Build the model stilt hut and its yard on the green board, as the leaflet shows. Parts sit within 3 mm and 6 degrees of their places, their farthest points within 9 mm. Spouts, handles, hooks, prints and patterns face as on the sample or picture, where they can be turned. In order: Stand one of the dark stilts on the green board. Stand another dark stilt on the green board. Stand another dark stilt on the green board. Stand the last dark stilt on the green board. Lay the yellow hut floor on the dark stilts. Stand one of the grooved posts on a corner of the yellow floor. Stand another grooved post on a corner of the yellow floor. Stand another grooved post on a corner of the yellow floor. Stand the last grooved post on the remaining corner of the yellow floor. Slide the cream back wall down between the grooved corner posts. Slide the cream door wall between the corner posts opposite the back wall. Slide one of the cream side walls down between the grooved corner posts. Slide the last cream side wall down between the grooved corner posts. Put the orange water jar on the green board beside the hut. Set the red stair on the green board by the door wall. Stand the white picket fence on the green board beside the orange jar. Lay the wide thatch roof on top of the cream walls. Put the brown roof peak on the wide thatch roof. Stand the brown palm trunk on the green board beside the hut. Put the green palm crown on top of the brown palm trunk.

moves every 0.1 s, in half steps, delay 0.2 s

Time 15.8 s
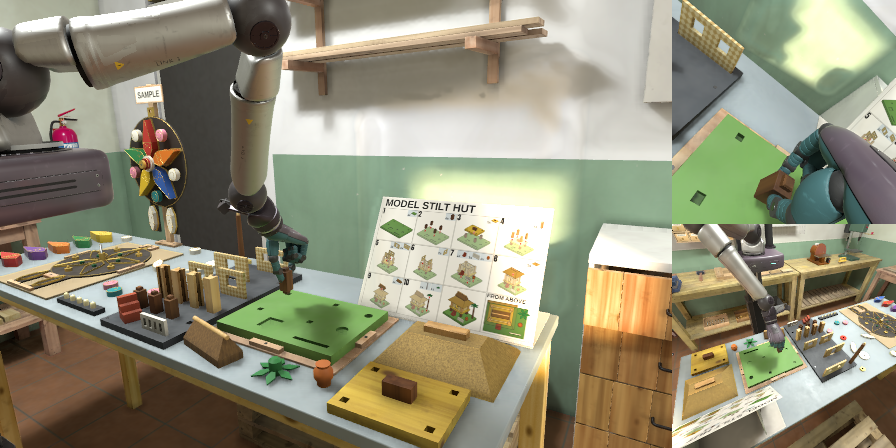C513 R471585505500600500556500583009t515531624i516563625m507545562r490543556l478542551e474462432

R596534510
R562536505
R530528502
hold
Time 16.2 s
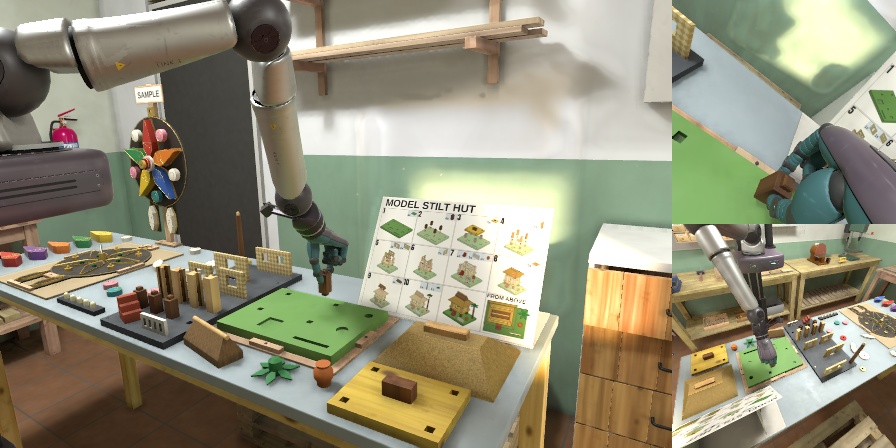C513 R492589508500600499556501583009t515531624i516563625m507545562r490543556l478542551e473464435

hold
hold
hold
hold
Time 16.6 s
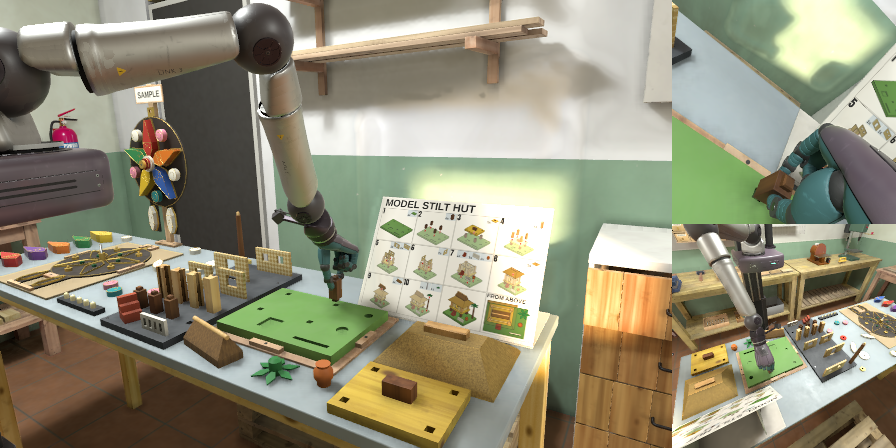C513 R496592509500600500556500583009t515531624i516563625m507545562r490543556l478542551e474468436

R498500500
Rt503516495
hold
R498500500
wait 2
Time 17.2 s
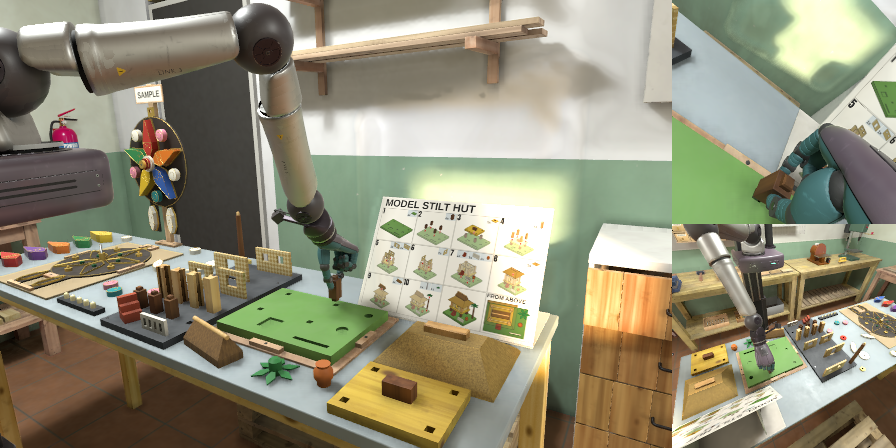C513 R496592509500600500556500583009t516530624i516563625m507545562r490543556l478542551e474468436

R498504498502498498500t502520493i503480492m500500501
R499510496t503531487i505470486r500500501
R499518496503496496500t504535484i506466483
R498522498500498498500t504536484
R500522498
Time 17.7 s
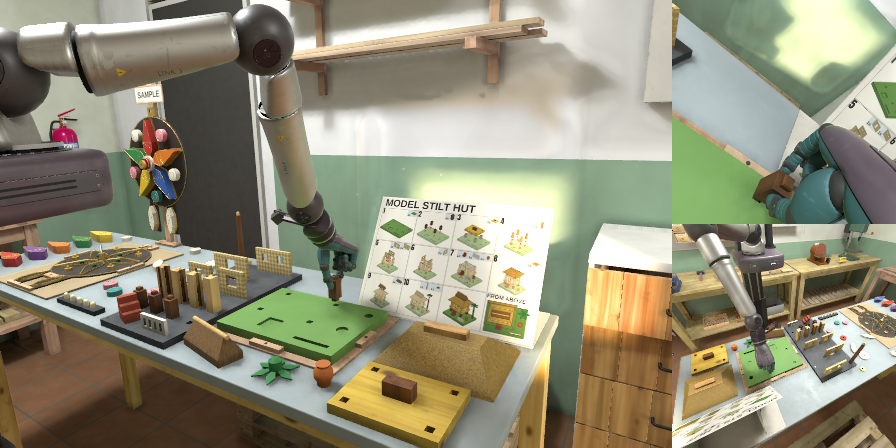C513 R496592509501600500555499584008t516531624i516563625m507545563r490543556l478542551e474469434

R500522498t504535483i506466482m500500499r500500499
R498524498
R496526497
hold
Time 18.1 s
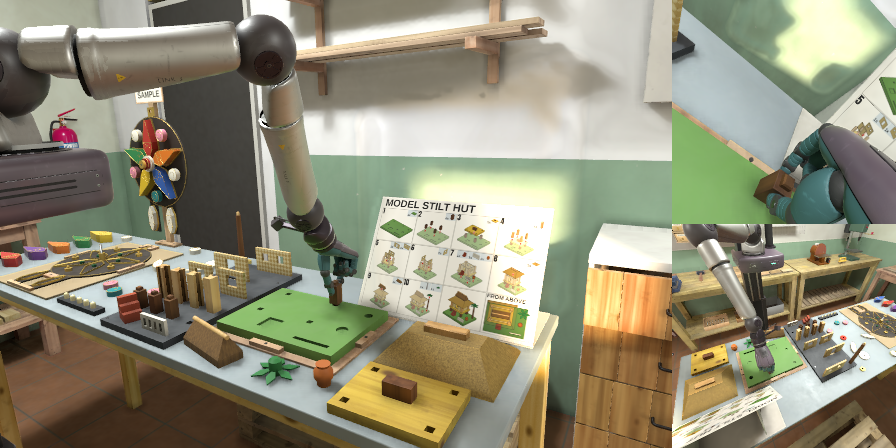C513 R496596509501600500554499584007t516532624i516563625m507545563r490543556l478542551e475472434

R498516498
hold
hold
hold
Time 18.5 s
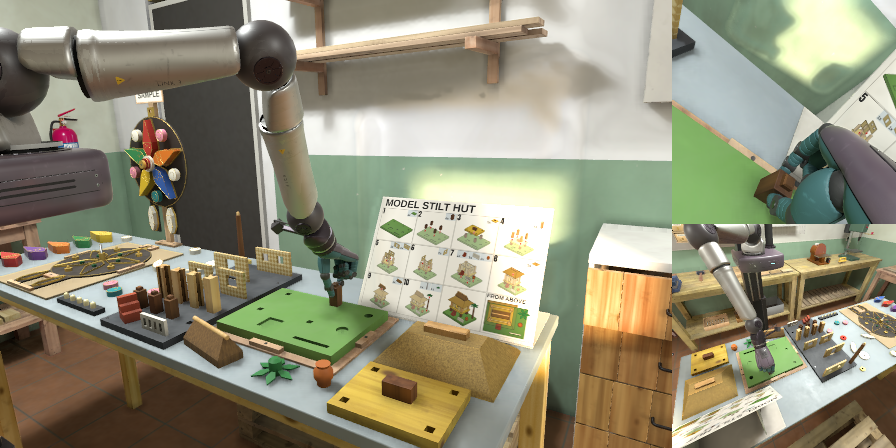C513 R496597509502600501554498584007t516531624i516562625m507545562r490543556l478542551e475474434

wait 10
R496508497t503526490i504475489
R496502497t501508498i501492498
R498500498t500499500i500501500
Rt500497500i501503500
Rt500494500i500505500m500500501r500500501
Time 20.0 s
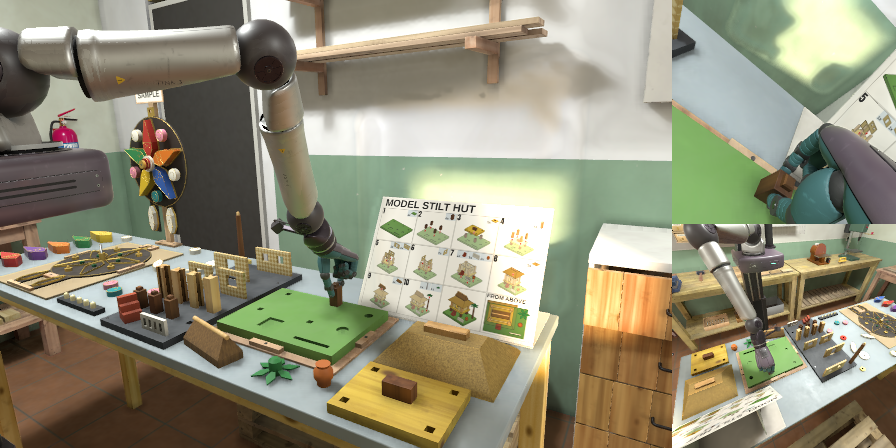C513 R496597509501600501554499584009t515530624i516564625m507545562r490543556l478542551e475473434

Rt500489500i500510500m500499505r500499502l500500503
Rt500491500i500507500m500498507r500498506l501498505
R498498500t500495500i500504500m500498508r500499504l501497504
R498480500t500499500m500500506r500497504l501498504
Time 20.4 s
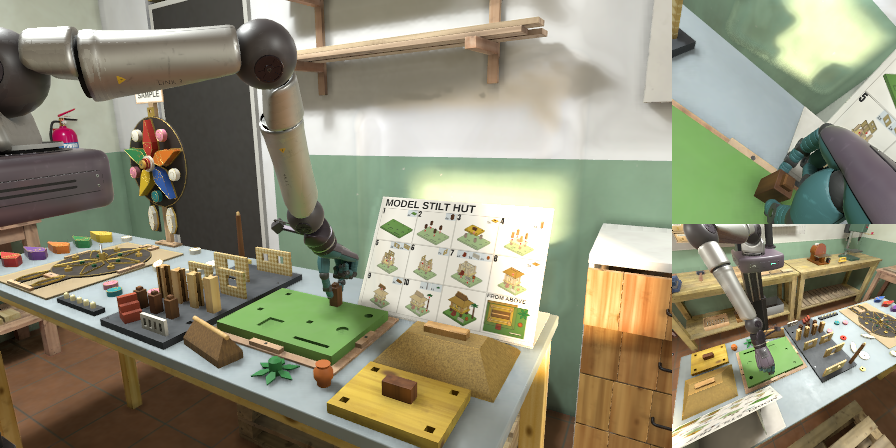C513 R496597509501600500554499584021t515522624i516572625m507544565r490542557l478542553e475473434

R496460499i499500500m500501504r500498503l500499504
R490442499m500501503r500499503l500500503
R476436499r500500502e493436495
R440442498r500500502
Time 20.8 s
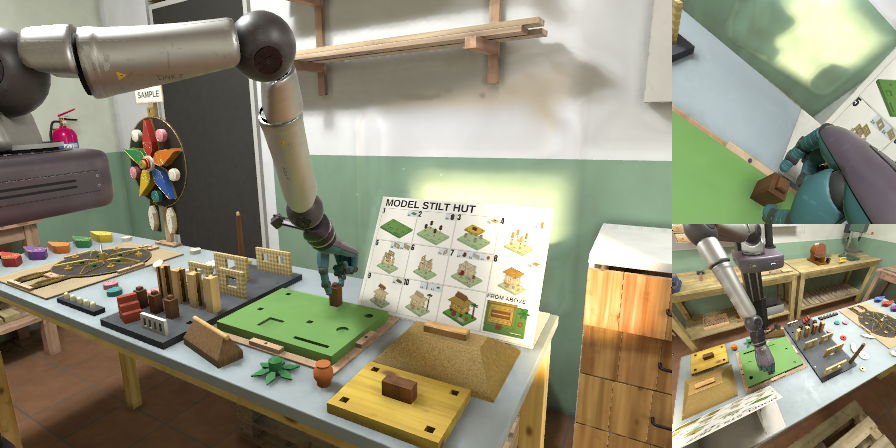C513 R496593509501600500554499584024t515520624i515573625m507543573r490539563l478539558e474471434

R404452496r500501502
R374466494
R363472495
R359478496500500502500e494488511
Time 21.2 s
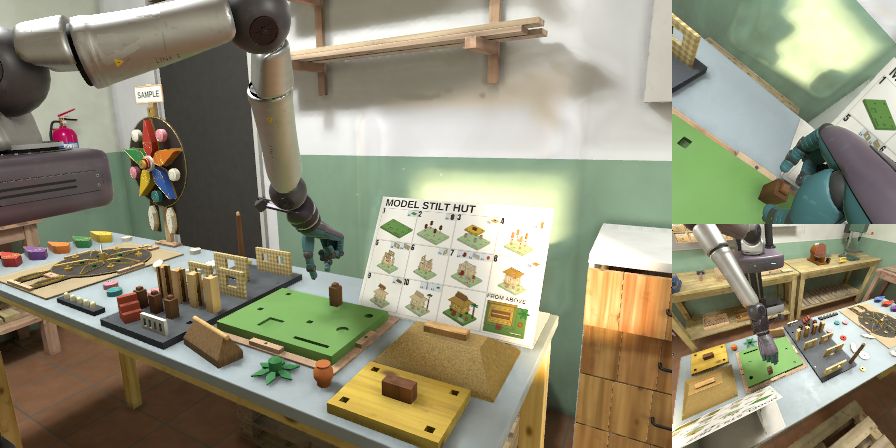C513 R485583508501600501554499584024t515520624i515574625m507544574r490540566l478539559e473461433

R359482496
R357486496
R357486496
R357488496e485514552
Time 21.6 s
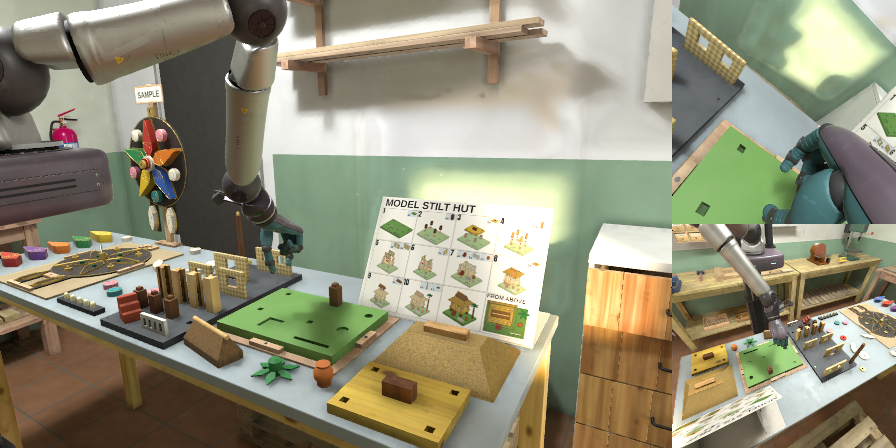C513 R462579508501600501555499584024t515520624i515574625m507544574r490540566l478539559e472457434

R357490496500502502500e484520558
R357494494e478532568
R357496496e473540577
R357506494e466550586
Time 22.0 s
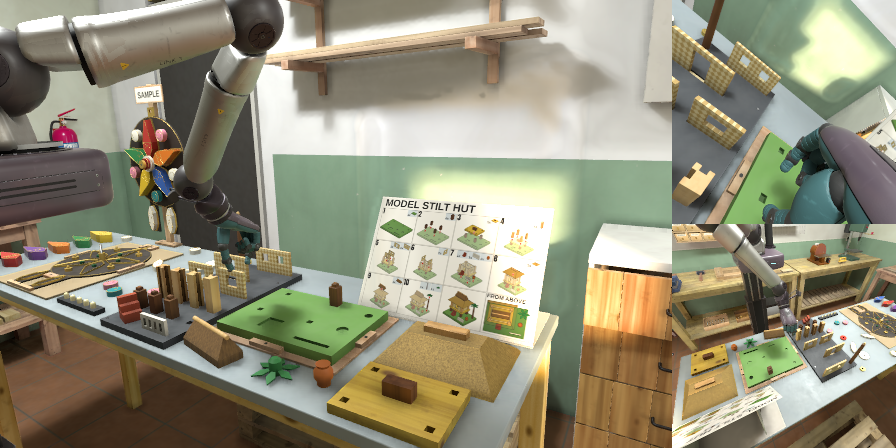C513 R438577507500600501555499584024t515520624i515574625m507544574r490540566l478539559e470459442

R359514496e459562591
R365534495e450580594
R375550496
R408568495
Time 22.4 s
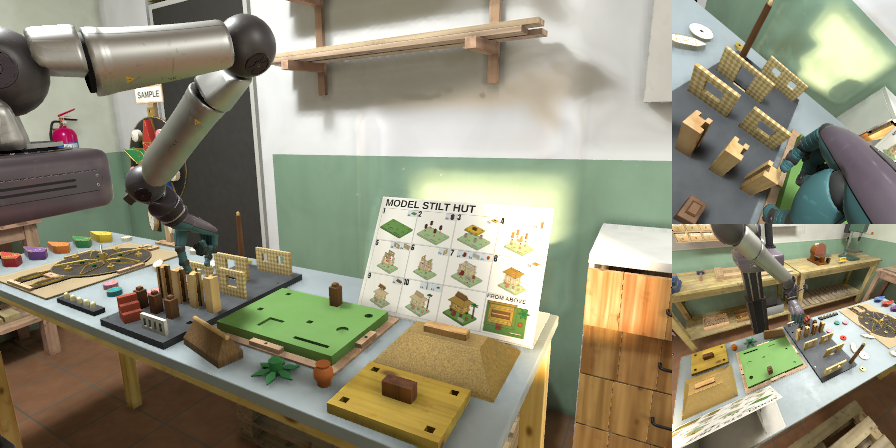C513 R414578506500600500555500583024t515520624i515574625m507544574r490540566l478539559e464467456

R442576496e461584545
R476574497e475572521
R492566499e487556508
R498558498e492544503
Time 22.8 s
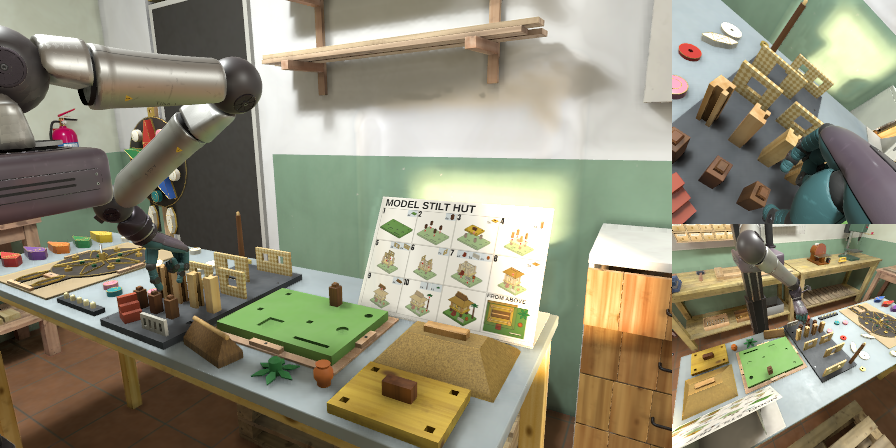C513 R399590506500600500555500583024t515520624i515574625m507544574r490540566l478539559e455485470

R500552498
R500536498
hold
hold
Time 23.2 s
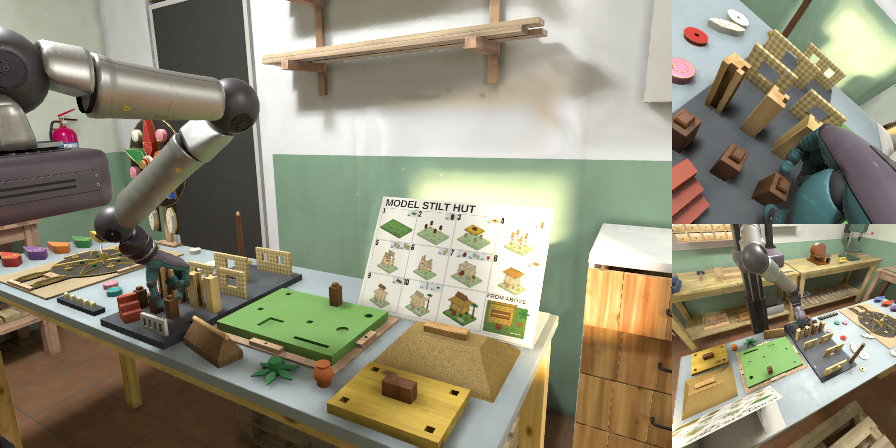C513 R399599506500600500555500583024t515520624i515574625m507544574r490540566l478539559e453492470

hold
Rt500504500i500496500
hold
Ri500496500
Rt500503500i500496500
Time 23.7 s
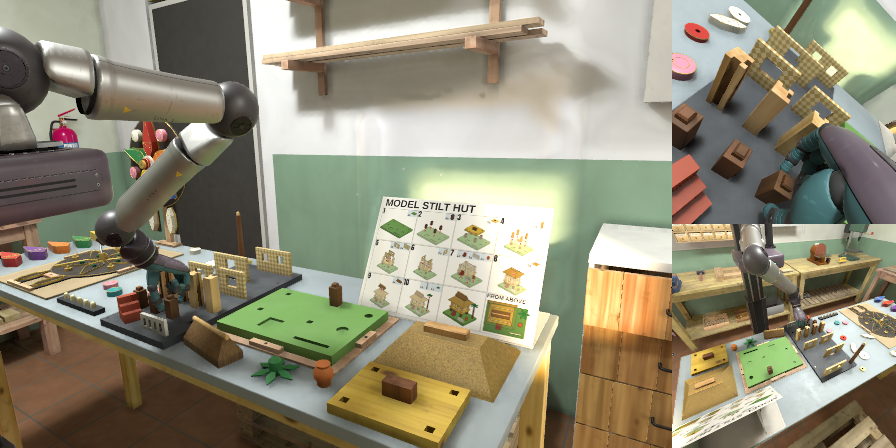C513 R399599506500600500555500583021t515522624i515572625m507544574r490540566l478539559e453492470

Ri500496500
Rt500503500i500495500
Rt499503500i500495500
Ri500495500
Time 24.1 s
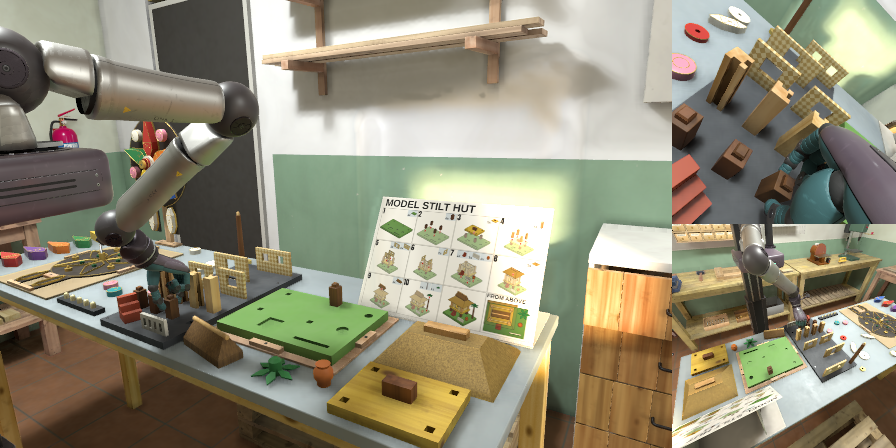C513 R399599506500600500555500583015t516525624i515567625m507544574r490540566l478539559e453492470

Rt500503500i501495500
Rt500503501i500499500
Rt501504499i501494498m500500499r500500499
Rt501511497i502488496m500500497r500500497l501500498
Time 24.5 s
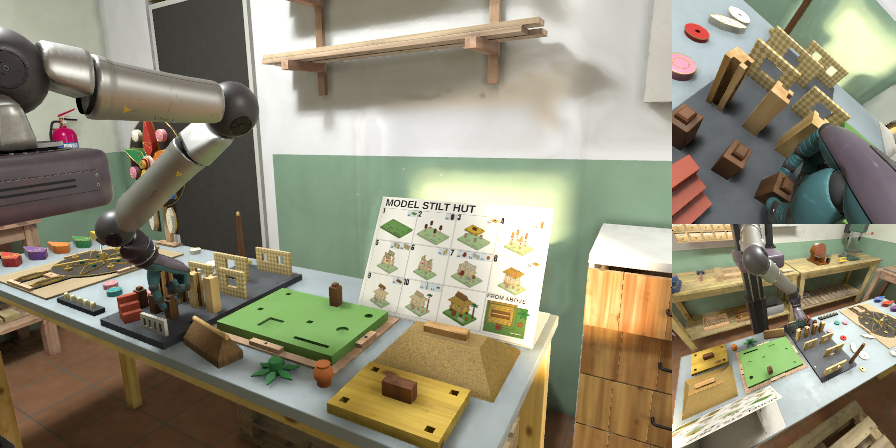C513 R399599506500600500555500583011t515527624i515563626m507544574r490540566l478539559e453492470

R500500498t502516495i503483494
R500486498t501516495m500500497r500500497l501501497
R500468498t501516495i502484494m500500497r500500497
R504444499m500500497r500500497l501500498
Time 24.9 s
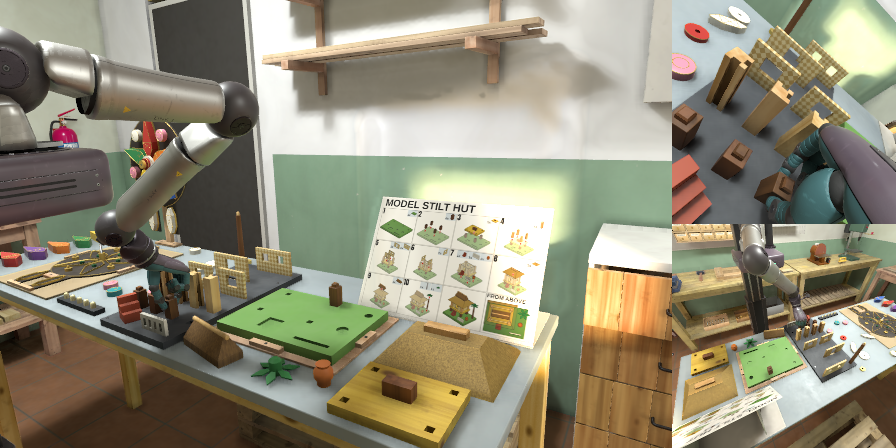C513 R399599506500600500555500583009t515529624i516561625m507544571r490540563l479539557e453492470

R515424496m500500497r500500497l500500498e525434483
R538410489e540416463
R565408483m500500497r500501497l500500498e551402439
R592420477e556398417
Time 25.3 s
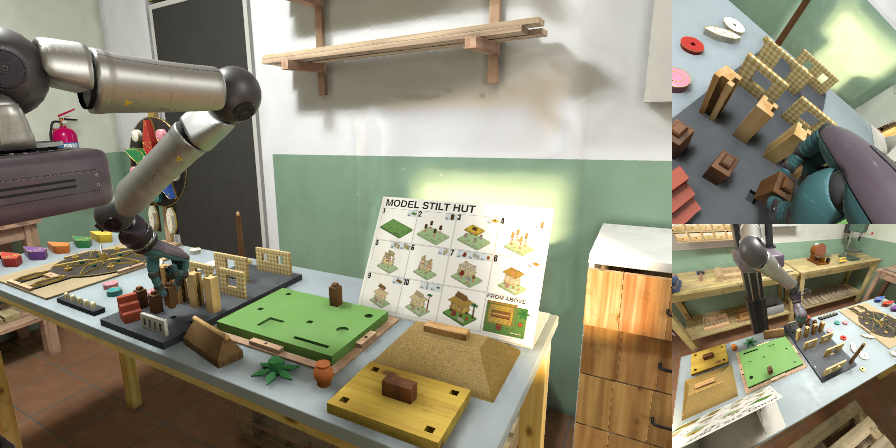C513 R401587505500600500555500583009t515529624i515561625m507544568r490540560l479540554e456482468

R609438473i503484495m500500497r500501498l500501498e556402401
R619460470e549412396
R626474467m500501498r499501498e539422394
R628488468e533434396
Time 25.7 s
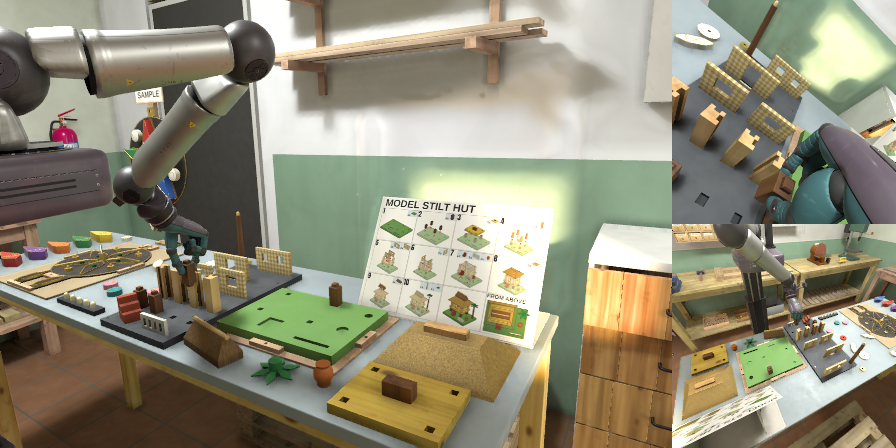C513 R415576502500600500555500583009t515529624i516561625m507544565r490541558l479540552e464469458

R630496468498502500500m500501499r500501499l500501499e529446397
R632504468
R630508468
R630514468500500500500
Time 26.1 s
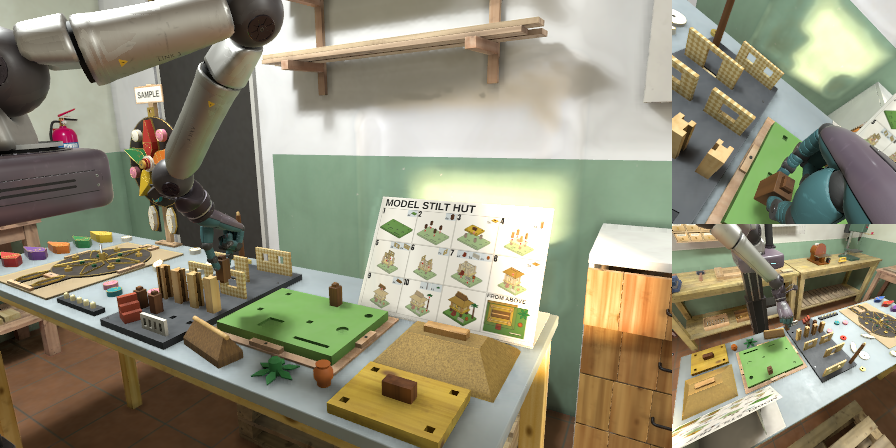C513 R440574497500600500556500583009t515529624i516561625m507545563r490542556l478542551e471456436

R628520468e513490423
R628528468
R624538469
R613554472t503516496r499501500
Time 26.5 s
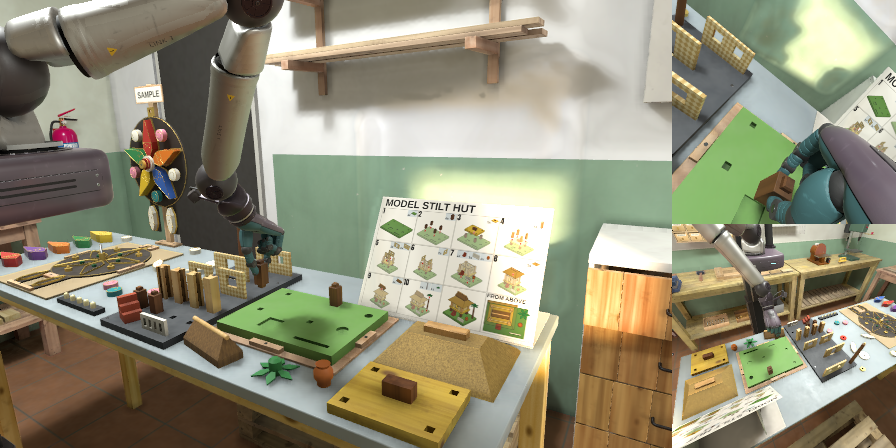C513 R462577492500600499556501583009t515529624i516561625m507545563r490542556l478542551e473453423

R598568476
R569572482
R540566489e513568478
R515544496e508548485
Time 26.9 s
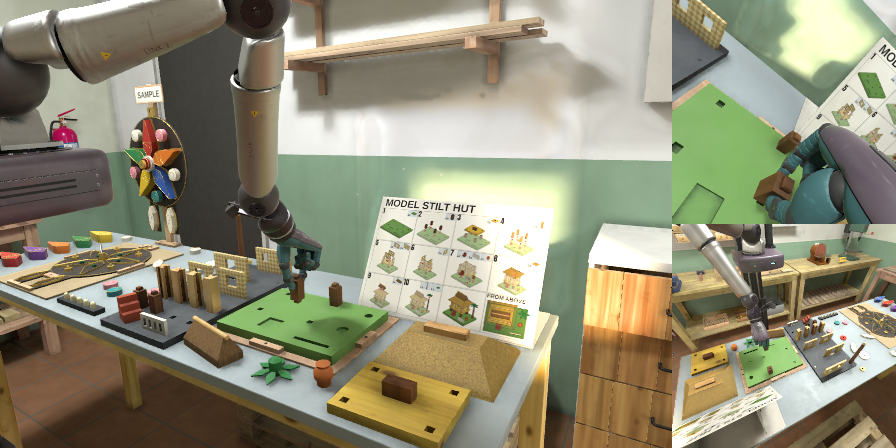C513 R478585488499600499556501583010t516529624i516561625m507545563r490543556l478542551e475458418

Re505528491
R500506500
hold
hold
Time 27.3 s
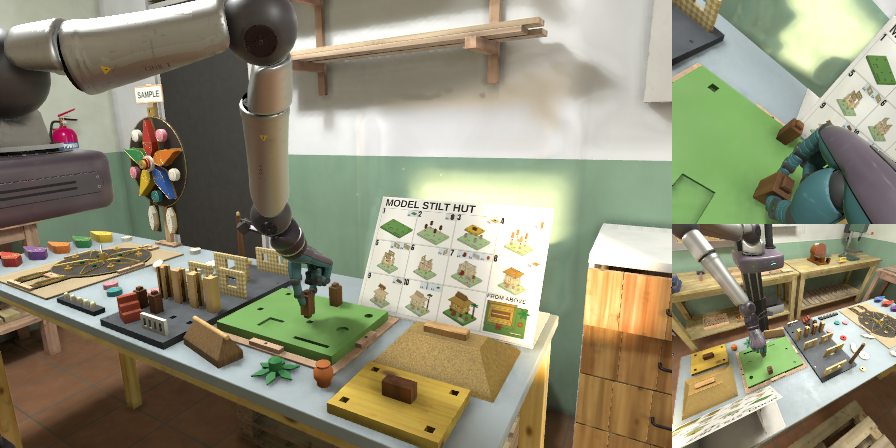C513 R481592487500600500556501583009t516529624i516561625m507545563r490543556l478542551e477467415

hold
R500506500t503525491i504475489
R502510500502502498500t504534485i506466482
R502518500t504535484i507466482
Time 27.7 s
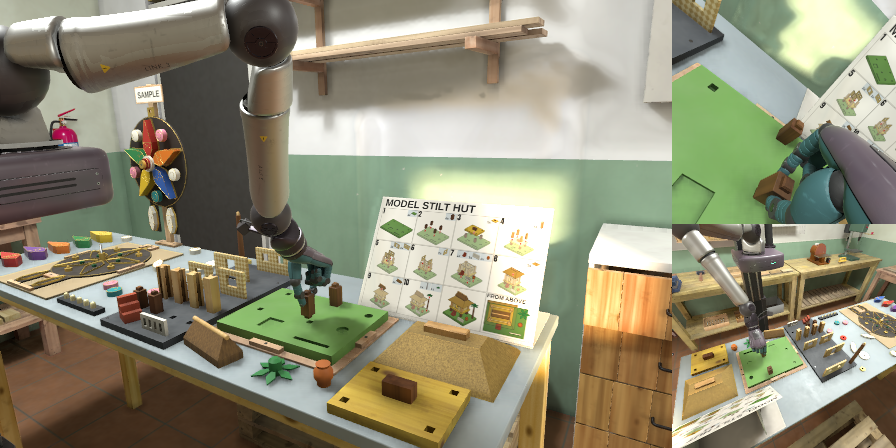C513 R481592487500600500556500583009t516529624i515561625m507545563r490543556l478542551e477467415

R502520500t504536484i507465482
R500522500
R500524498i507464481
R498524498
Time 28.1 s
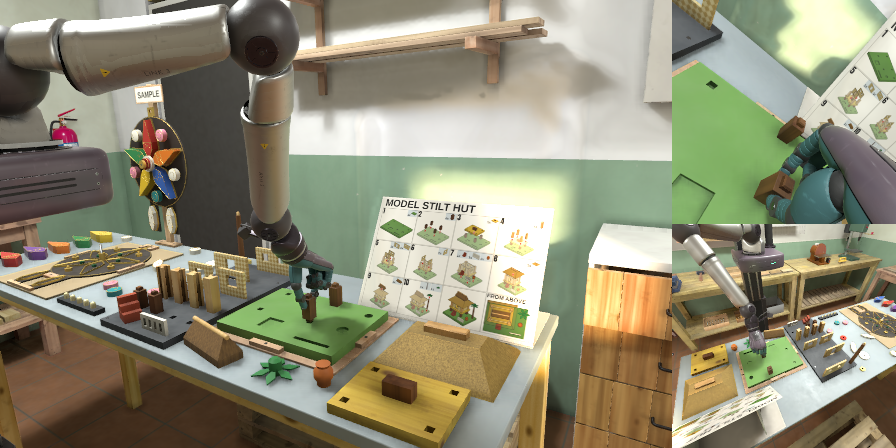C513 R482595487500600501556499583008t516530624i516561625m507545563r490543556l478542551e478470414

R498526498
R498524498
hold
hold
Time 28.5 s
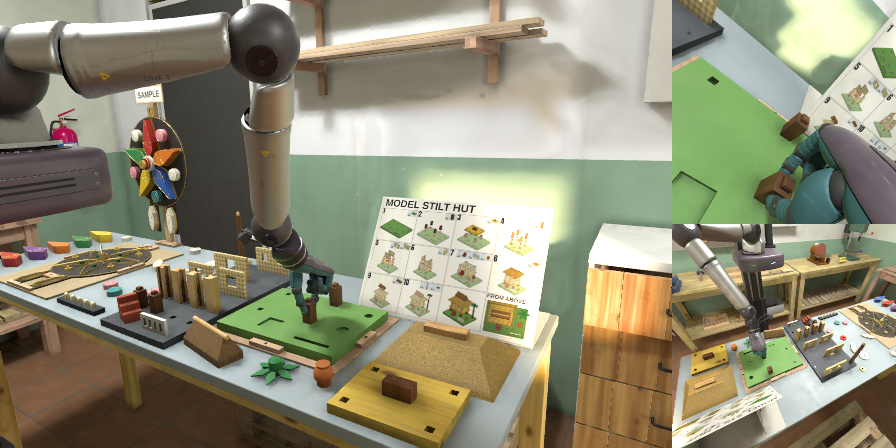C513 R482597487501600501556499583008t516530624i516561625m507545563r490543556l478542551e478473414

hold
R498508498t501519494i503481493
R498502498t500501500i500499500
Rt500498500i500502500
R498502498t500496500i500504500
Rt500491500i500510500m500500502r500499502l500499501
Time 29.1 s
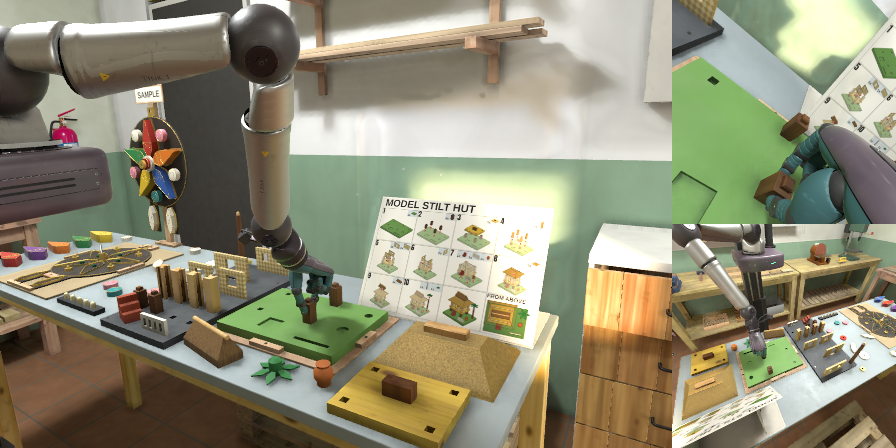C513 R482597487501600501556499583010t516529624i516561626m507545563r490543556l478542551e478473414

Rt500491500i500512499m500498506r500500504l500500503
Rt499495500i499508500m499498507r500499504l500499504
R500498500i499502500m499499507r501497504l501497504
R500482500m499500505r500498504l501498505
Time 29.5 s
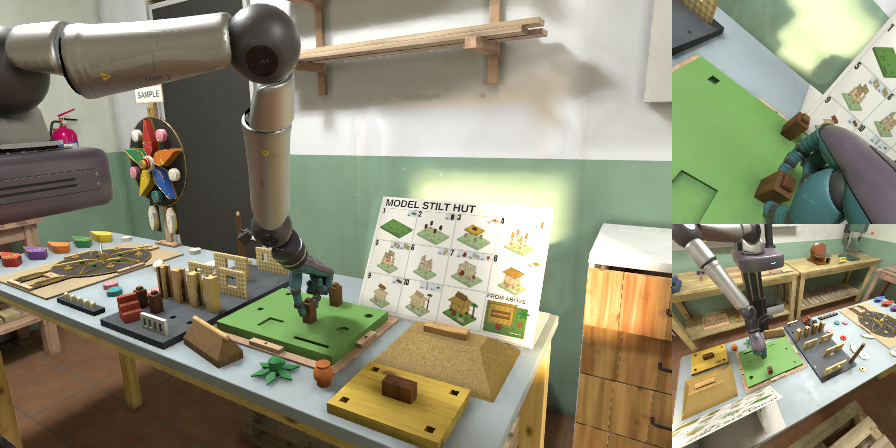C513 R482597487500600501556499583022t516521624i516571625m507545565r490542558l478541552e478473414

R498462500t500501500i500499500r500498504
R494444501m500500502r500500502
R483438506r500500502l501500502
R451444515
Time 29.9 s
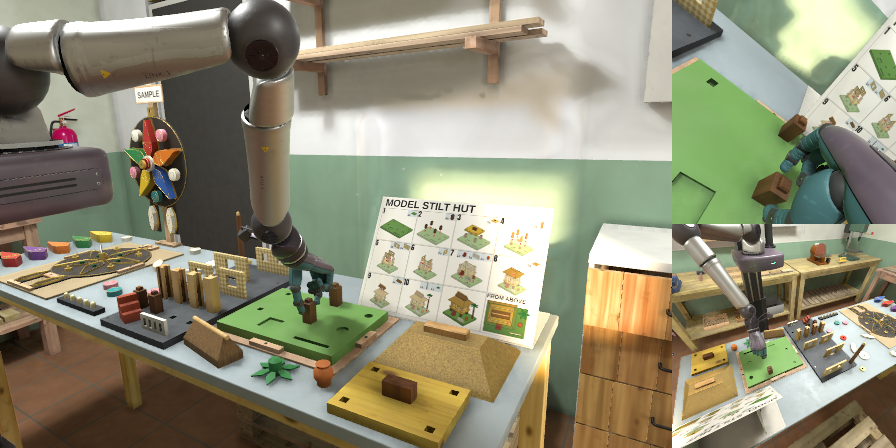C513 R482593487501600501556499583024t515520624i515574626m506543573r490540564l478539558e477467415

R417456527l500500501e488460541
R388468537r500500501e490478553
R377476541e491492561
R373480541e490502569
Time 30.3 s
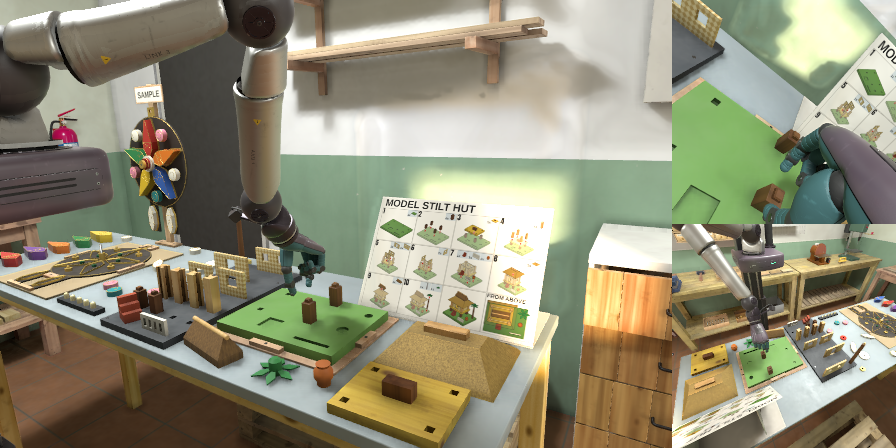C513 R473584490501600501556499583023t515520624i515574625m506543574r490540565l479539560e475459420

R373484543e487510577
R371486540e484514583
R371488542e479520590
R371488540e475522593
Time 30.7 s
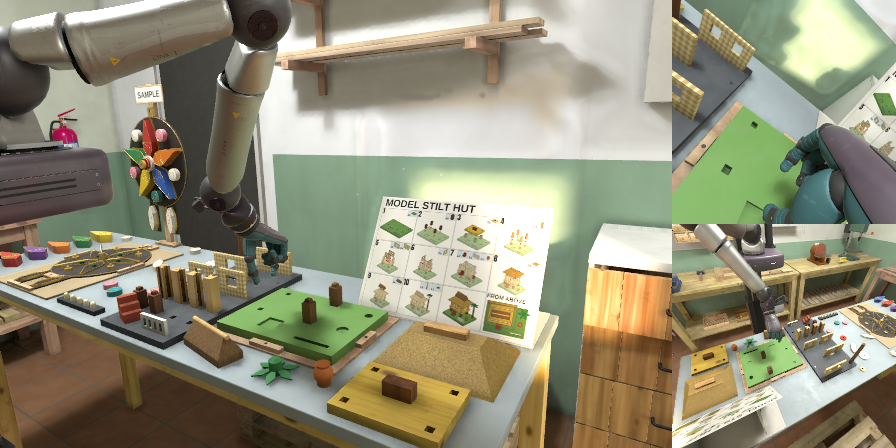C513 R455581496501600501557499582023t515520624i515574625m506543574r490540566l478539560e474460429

R371490542e470530595
R371490540e464534596
R371492540e458538597
R371494542500498502500e448538600
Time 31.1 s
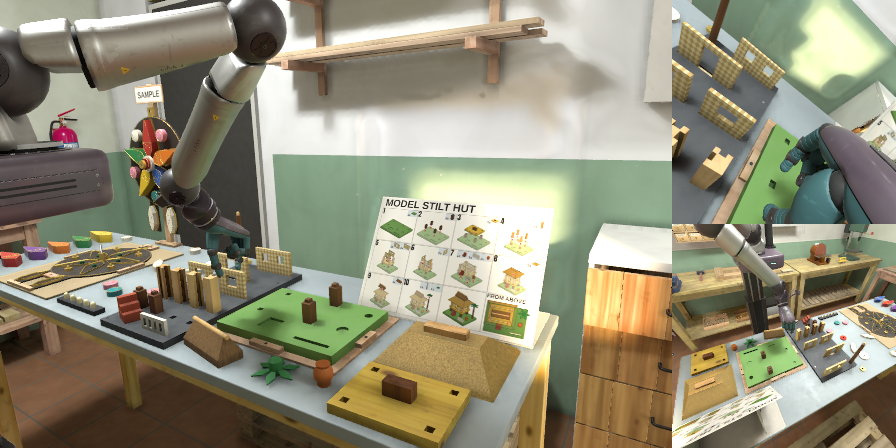C513 R431578504501600501556499583023t515520624i515574625m506543574r490540566l478539560e468465448

R371496542e440542599
R371500542e434540598
R373504541e422548596
R373510541e418550591
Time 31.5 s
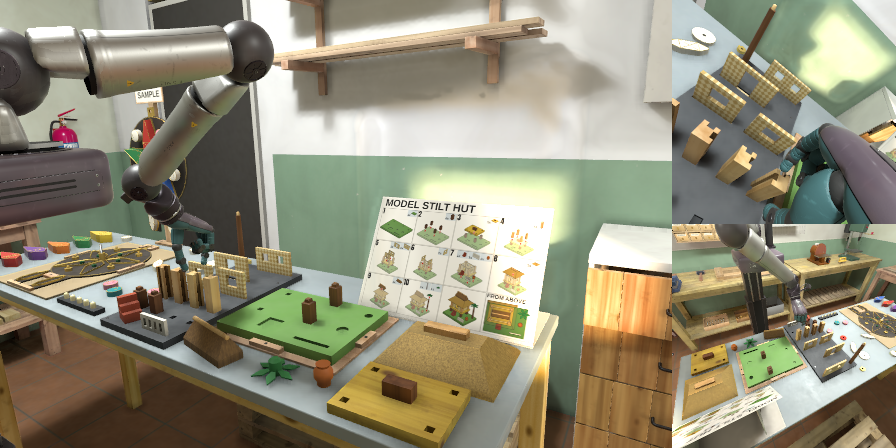C513 R409577511500600500556500583023t515520624i515574625m506543574r490540566l478539560e459472465

R373520541e411554586
R380534537e408558578
R390550533e410564566
R420558523e427560546
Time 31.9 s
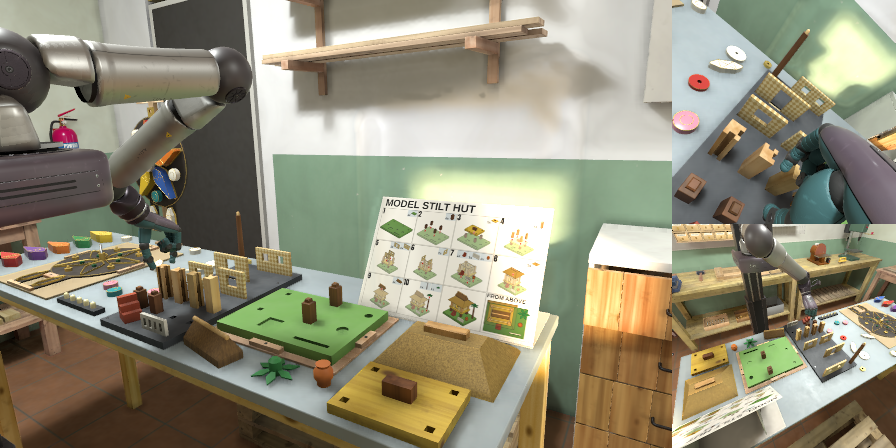C513 R390578517500600500556500583023t515520624i515574625m506543574r490540566l478539560e448478476

R452558513500500500500e452552526
R479540505
R494522499
hold
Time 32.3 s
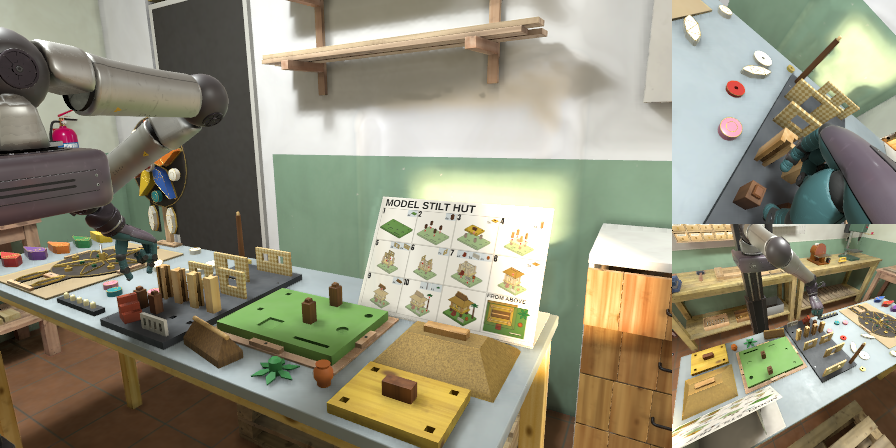C513 R375587522500600500556500583023t515520624i515574625m506543574r490540566l478539560e435488485

hold
hold
hold
hold
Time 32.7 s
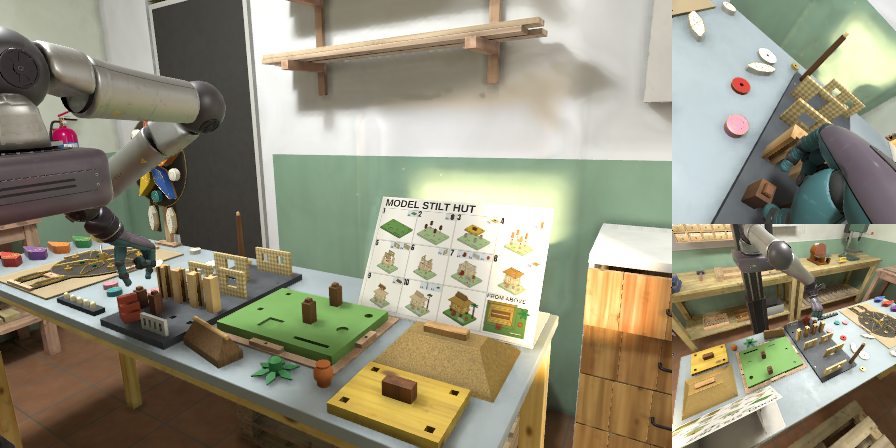C513 R374589522500600500556500583023t515520624i515574625m506543574r490540566l478539560e434490486

R502500498
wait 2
R500514498
R500528500
R500542500
R500544500
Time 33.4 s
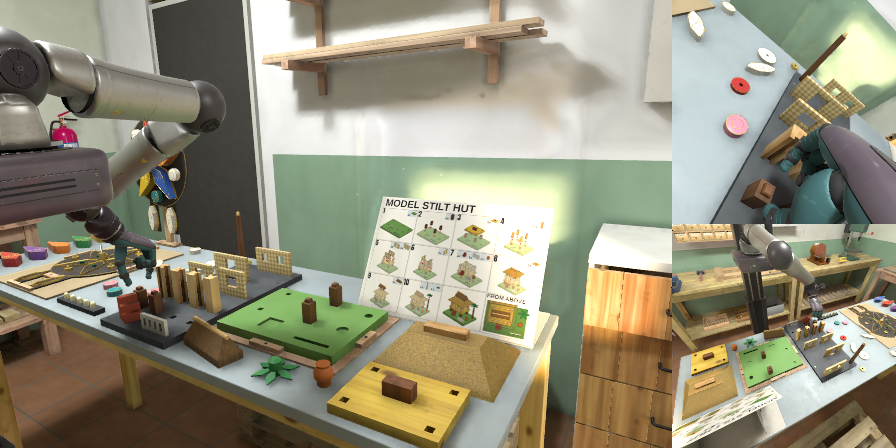C513 R374589522500600500556500583023t515520624i515574625m506543574r490540566l478539560e434490486

R502544498
R501540496
R500526498
hold
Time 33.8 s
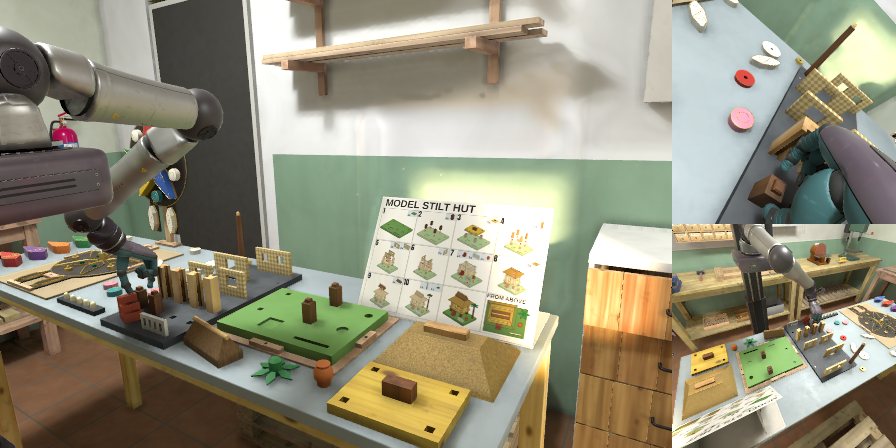C513 R374597523500600500556500583023t515520624i515574625m506543574r490540566l478539560e432495486

hold
R500502498
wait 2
Rt500504500i500495500
hold
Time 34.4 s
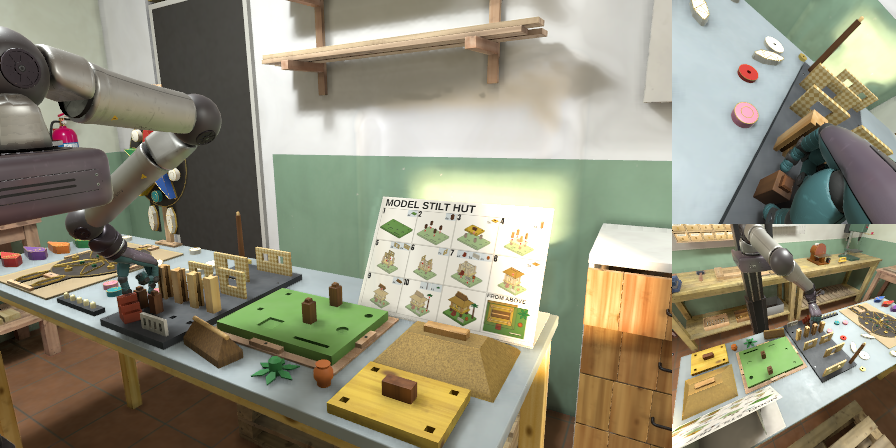C513 R374600523500600500556500583023t515520624i515574625m506543574r490540566l478539560e431496486

Rt500504500i500495500
Rt500503500i500494500
Rt500503500i500494500
Rt500503500i500494500
